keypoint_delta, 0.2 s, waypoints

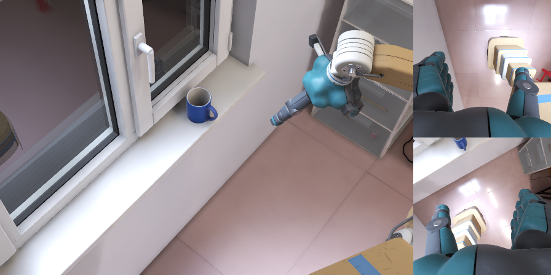R 286 1106 830, -10 97 24, 92 0 39, 156, tips 0 -96 181, 43 93 184, 14 93 184, -14 93 184, -43 93 184. L -126 1181 134, 2 100 -2, 64 0 77, 156, tips 0 97 180, 43 -93 183, 14 -93 183, -14 -93 183, -43 -93 183. Camera 1532, 2 83 55, 100 -2 0

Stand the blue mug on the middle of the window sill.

R495502521479481529494512483 L500500500
